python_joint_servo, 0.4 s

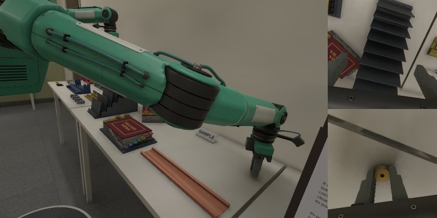R joints 52 60 -60 56 -103 77 57, 604 -656 25, 0 0 -100, -90 -43 0, 22. L joints 112 44 -99 108 106 -92 62, 544 196 363, 0 0 -100, 0 100 0, 110. Torso joints 689. Base. Camera 7 -773 395, 69 66 -31, 70 -71 6
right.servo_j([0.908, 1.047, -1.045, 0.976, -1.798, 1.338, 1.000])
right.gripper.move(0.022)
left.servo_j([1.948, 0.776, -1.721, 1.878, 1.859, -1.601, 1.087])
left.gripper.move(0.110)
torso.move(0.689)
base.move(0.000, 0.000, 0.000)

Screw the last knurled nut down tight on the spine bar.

right.servo_j([0.935, 1.163, -1.053, 1.276, -1.781, 1.425, 0.660])
right.gripper.move(0.000)
